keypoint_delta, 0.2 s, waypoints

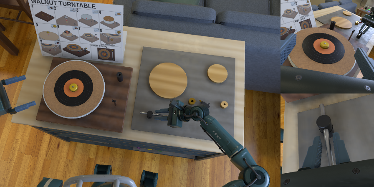R 85 1087 255, -76 64 11, 14 0 99, 22. L -439 901 309, 87 24 44, 45 0 -89, 108. Base. Camera 1137, 0 95 31, 100 0 0

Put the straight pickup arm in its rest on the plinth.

R496505501500500500500500500 L500499500500501500500501500 B500500500
